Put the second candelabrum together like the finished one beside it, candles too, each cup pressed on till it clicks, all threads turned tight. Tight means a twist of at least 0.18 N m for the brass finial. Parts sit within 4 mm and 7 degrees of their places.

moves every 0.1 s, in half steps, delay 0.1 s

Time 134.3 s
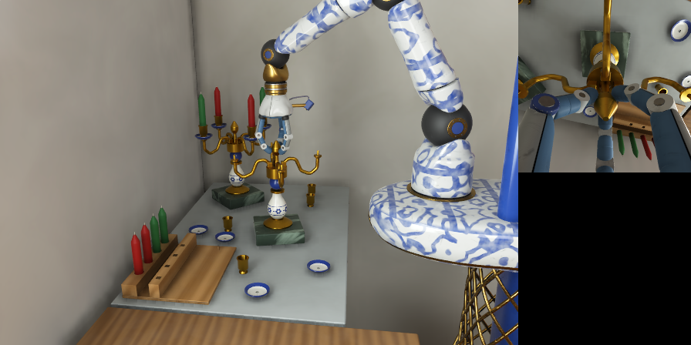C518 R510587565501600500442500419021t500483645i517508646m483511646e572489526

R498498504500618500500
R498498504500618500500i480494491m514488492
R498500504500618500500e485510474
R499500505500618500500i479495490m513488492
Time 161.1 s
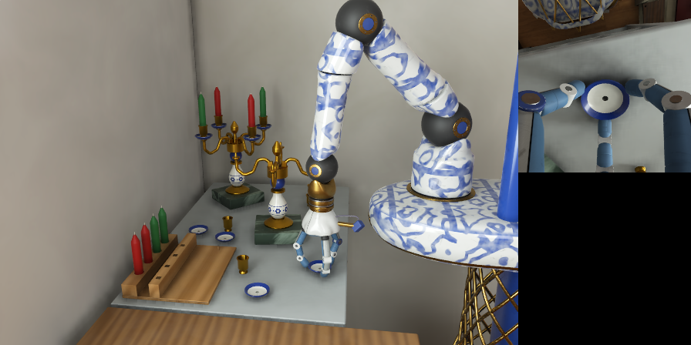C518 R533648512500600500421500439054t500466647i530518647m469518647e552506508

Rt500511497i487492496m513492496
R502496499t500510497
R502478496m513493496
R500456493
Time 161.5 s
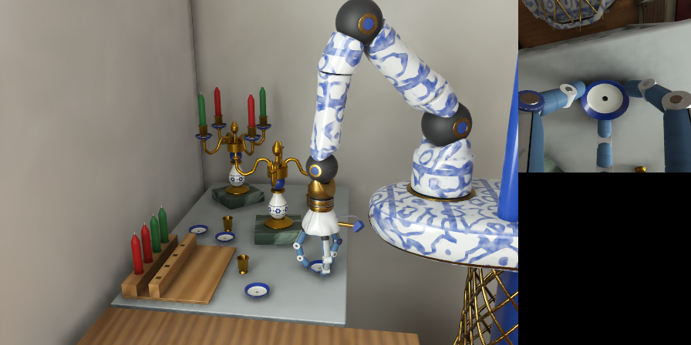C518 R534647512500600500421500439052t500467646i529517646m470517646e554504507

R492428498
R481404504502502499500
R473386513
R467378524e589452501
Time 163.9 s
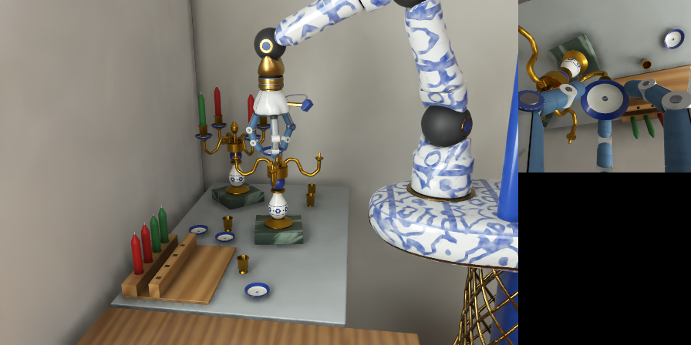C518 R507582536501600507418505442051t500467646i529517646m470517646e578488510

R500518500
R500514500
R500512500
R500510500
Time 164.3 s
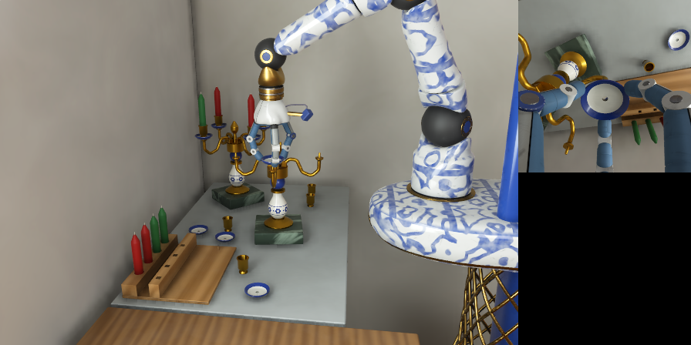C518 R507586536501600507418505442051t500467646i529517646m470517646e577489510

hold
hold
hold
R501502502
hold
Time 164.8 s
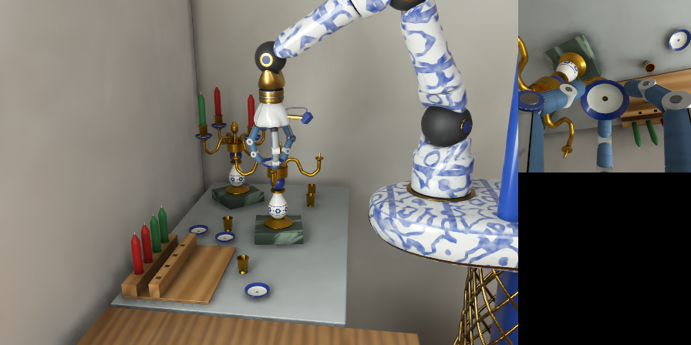C518 R507587536500600507418505442051t500467646i529517646m470517646e576489510

R501502502499500498500
hold
hold
R500500500
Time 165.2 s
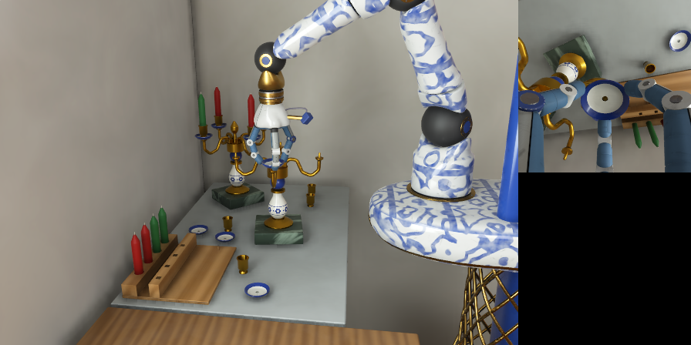C518 R507587537501600507418505442051t500467646i529517646m470517646e576489510

hold
R498504501501500502500
R498510501
R500512500
R500510500
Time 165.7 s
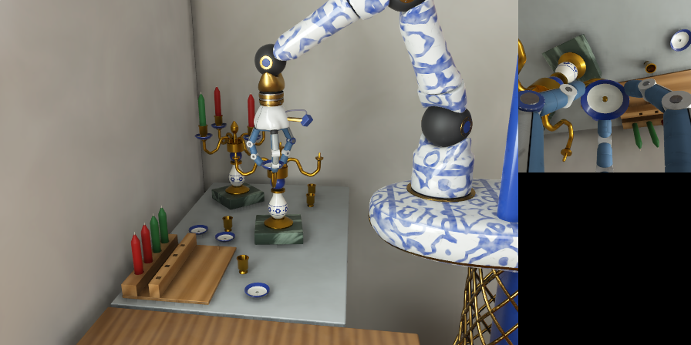C518 R506589537501600507418505442051t500467646i529517646m470517646e575490509

hold
R500502500
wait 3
R500498500t500507498i492494497m509495497
Rt500502499i498498499m503499499
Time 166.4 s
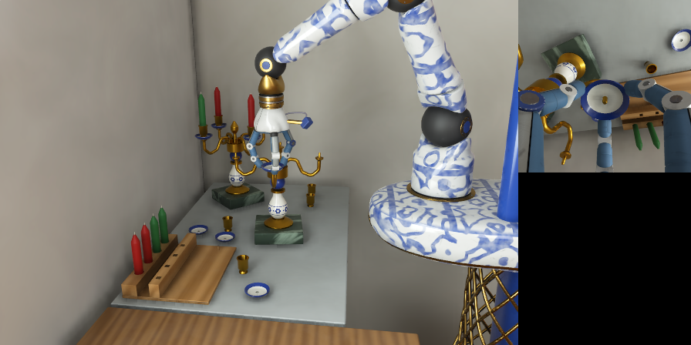C518 R506590537500600507418505442052t500467646i529517646m470517646e575490509

R500498500t500499500i501500500m499500500
R500494500t500499500i501501500m499501500
R500474500t500498500i501501500m498501500
R499458498t500498500i502501500m498501500
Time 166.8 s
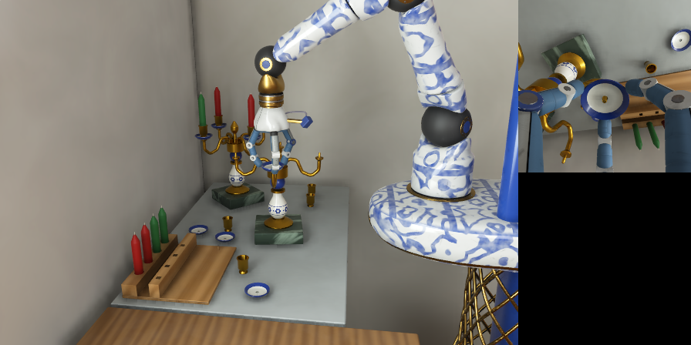C518 R506588537501600507418505442056t500465646i531518646m469518646e576489510

R500466500t500494500i505503500m495503500
R500486500t500494500i505503500
hold
hold
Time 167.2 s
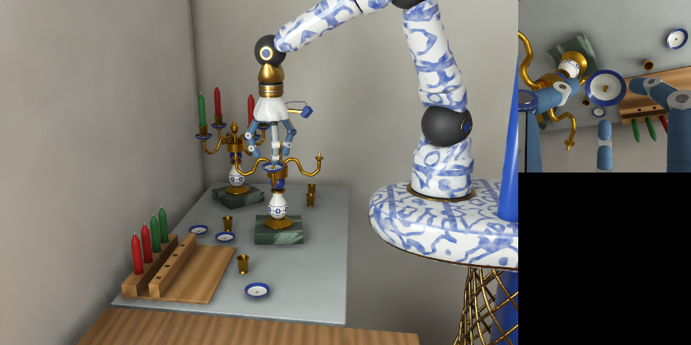C518 R506583536500600507418504442066t500459646i536520646m464521646e578488510

R501470502t500503500i497499500m502499500e511496498
R501436506500498500500t500509500i492496500m507496500
R498406517497494499500t500511500i490494500m510494500
R494392534496492498500t500501500i498499500m502499500
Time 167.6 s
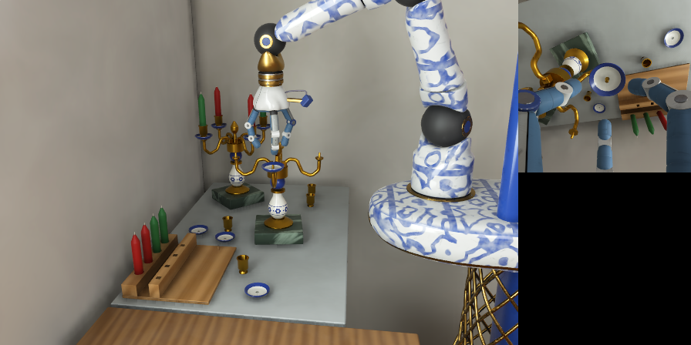C518 R506572538500600507419504441053t500466646i530517646m469518646e581486513

R479400556495490496500t500504499i494497498m506496498
R464426574494488497500t500504500i497498500m503498500
R444472586495488499500t500502500i497498500m503498500
R429512592495488499500t500505499i494496499m506497499
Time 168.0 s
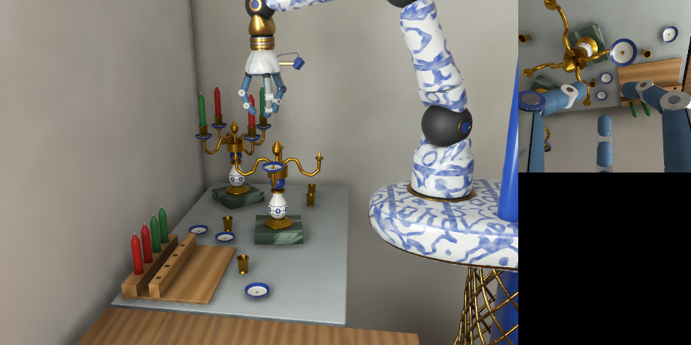C518 R500556552502600503424503435044t500470646i526515646m474515646e573489517

R421548590495488499500t500499500i501501500m499501500
R418570582493488500500t500503499i497498499m503498499
R423586570493488500500t500500501i502501501m499501501e401582553
R427596561493486500500t500501500i497499500m503498500e412588556
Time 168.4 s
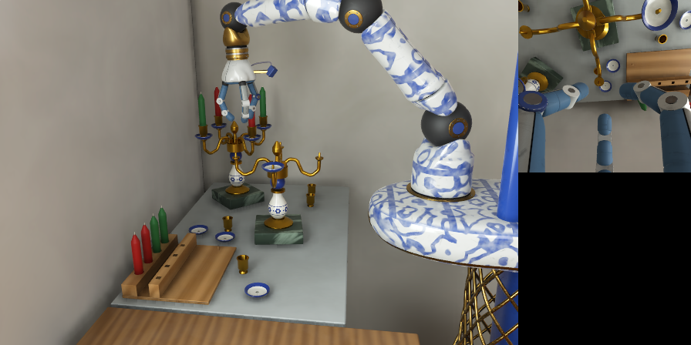C518 R484569568504600498430501428040t500471646i524514645m476514645e551504527

R430604550494486501500t500505499i493496498m507496498e425590558
R434610545494488501500t500500501i501501501m499501501
R443618538494488501500m497502501
R452624528492488502500t500497501
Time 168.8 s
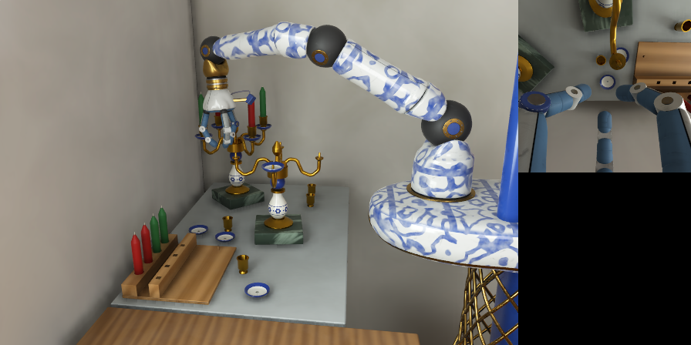C518 R470591577506600494438499422038t500472647i523513646m477513646e537524539

R466630517492488502500
R483632507494488501500
R509630495494490501500
R530620487494492501500e491514477
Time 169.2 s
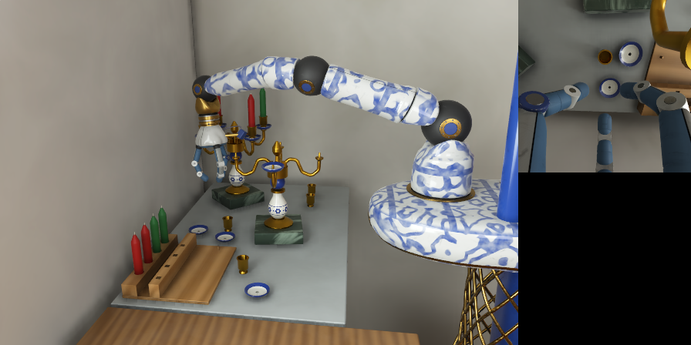C518 R467617579507599489444495417041t500471647i525514647m475514646e531538545

R542592485497494502500
R539560487
R525530492
R510510497
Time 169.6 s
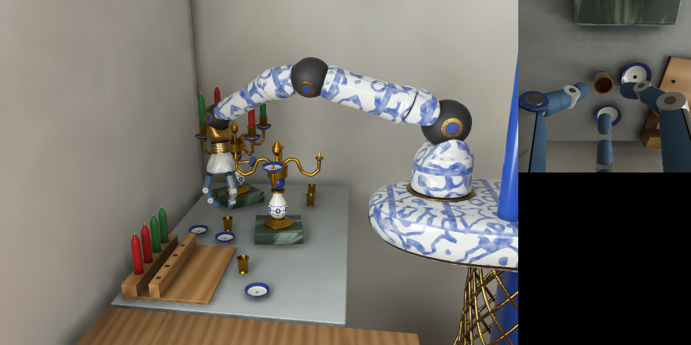C518 R474631576506599487447493416041t500471647i525515647m475515646e531537540

hold
hold
R501530497
R501560495
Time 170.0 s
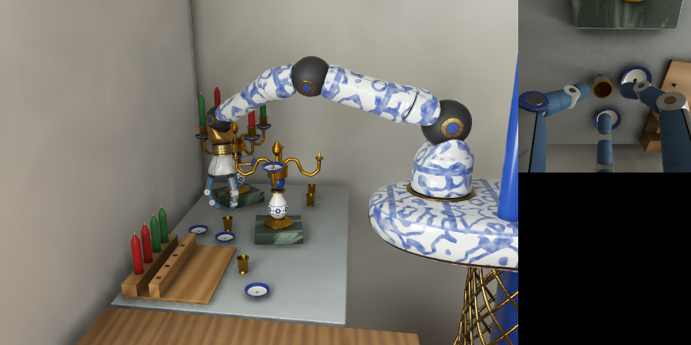C518 R474634576506599488447493416041t500471647i525515647m475515646e530538540

R501564497
R502548499
R500526500
hold
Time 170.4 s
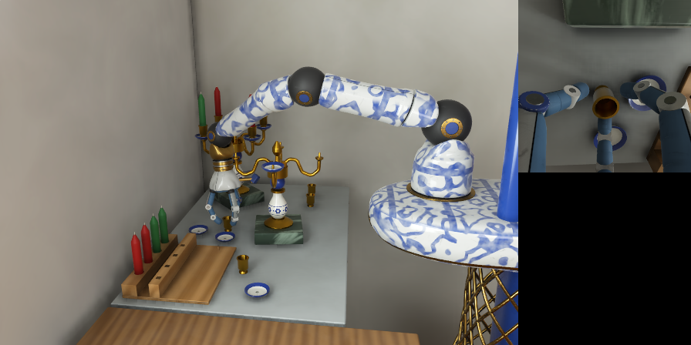C518 R475644575507599488447493416041t500471647i525515647m475515646e529544541

hold
hold
Rt500505500i495497500m504498500
hold
Rt500505500i495497500m504498500
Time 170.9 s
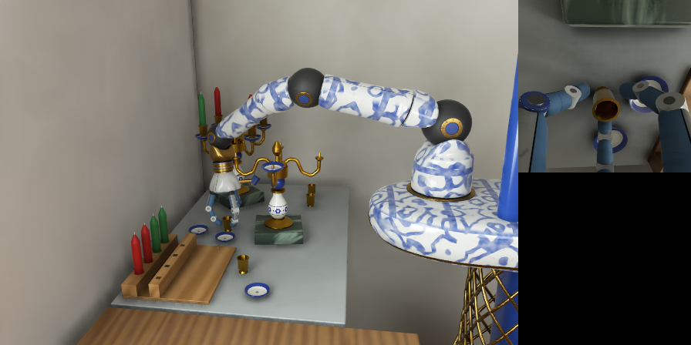C518 R474644575506599488447493416035t500475647i522513647m478513646e529544541

Rt500505500i495497500m504498500
Rt500505500i495497500m504498500
Rt500505500i495497500m504497500
Rt500505500i495497500m500499500
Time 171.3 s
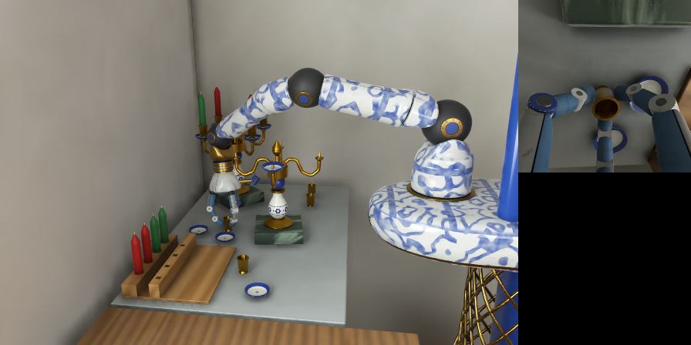C518 R474644575506599488447493416026t500480647i517510647m481512647e529544541

Rt500505498i492495496m507496497
Rt500516492i479488487m521488488
Rt500524485i469482476m532482478
R497488502t500520489i475485483m526485483
